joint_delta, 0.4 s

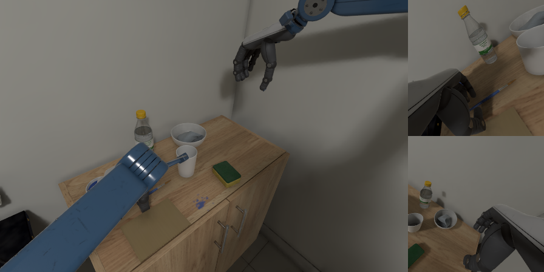R joints -31 119 29 100 95 -48 32, 763 -500 1118, 1 0 -100, 100 0 1, 79, tips 21 16 177, 30 117 178, 6 117 178, -18 118 173, -39 121 155. L joints 64 18 -76 93 30 -84 72, 793 -44 814, 0 0 -100, -100 -5 0, 17, tips 24 -40 155, 24 -93 156, 9 -62 105, -14 -57 94, -30 -55 85. Torso joints 328. Camera 369 98 1362, 58 -57 -58, -67 -74 6

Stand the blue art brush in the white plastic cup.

R500500500500500500500499t500500500m500499500r500500500l500500500 L498501499496498506498501t500500500i500500500m500500500r500500500l501500500
